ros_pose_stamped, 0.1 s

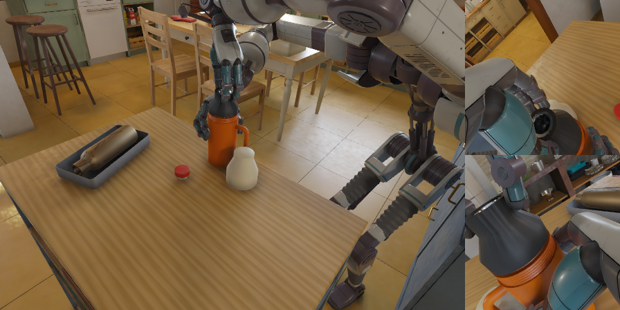R 612 -188 114, 10 86 -50, 99 -12 0, 84, tips 22 7 153, 30 110 155, 6 113 155. L 614 -187 245, 0 0 -100, 0 -100 0, 48, tips 22 -23 153, 34 -91 155, 9 -92 154. Base. Camera 922 501 581, -36 -72 -60, -91 41 5
right_pose: {position: {x: 0.6121, y: -0.1878, z: 0.1137}, orientation: {x: -0.647, y: -0.575, z: -0.375, w: 0.332}}
right_gripper: {position: 0.0838}
right_thumb: {thumb_x: 0.0220, thumb_y: 0.0073, thumb_z: 0.1533}
right_index: {index_x: 0.0297, index_y: 0.1102, index_z: 0.1545}
right_middle: {middle_x: 0.0062, middle_y: 0.1126, middle_z: 0.1545}
left_pose: {position: {x: 0.6136, y: -0.1865, z: 0.2449}, orientation: {x: 1.000, y: 0.002, z: 0.002, w: 0.000}}
left_gripper: {position: 0.0483}
left_thumb: {thumb_x: 0.0217, thumb_y: -0.0225, thumb_z: 0.1532}
left_index: {index_x: 0.0338, index_y: -0.0909, index_z: 0.1548}
left_middle: {middle_x: 0.0090, middle_y: -0.0916, middle_z: 0.1545}
base: {forward: 0.0000, left: 0.0000, turn_left: 0.000}

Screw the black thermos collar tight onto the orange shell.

right_pose: {position: {x: 0.6117, y: -0.1874, z: 0.1140}, orientation: {x: -0.647, y: -0.574, z: -0.376, w: 0.332}}
right_gripper: {position: 0.0691}
right_thumb: {thumb_x: 0.0245, thumb_y: 0.0465, thumb_z: 0.1482}
right_index: {index_x: 0.0297, index_y: 0.0848, index_z: 0.1536}
right_middle: {middle_x: 0.0059, middle_y: 0.0972, middle_z: 0.1532}
left_pose: {position: {x: 0.6135, y: -0.1867, z: 0.2451}, orientation: {x: 1.000, y: -0.016, z: 0.002, w: 0.000}}
left_gripper: {position: 0.0325}
left_thumb: {thumb_x: 0.0217, thumb_y: -0.0305, thumb_z: 0.1522}
left_index: {index_x: 0.0338, index_y: -0.0869, index_z: 0.1538}
left_middle: {middle_x: 0.0090, middle_y: -0.0886, middle_z: 0.1535}
base: {forward: 0.0000, left: 0.0002, turn_left: 0.000}
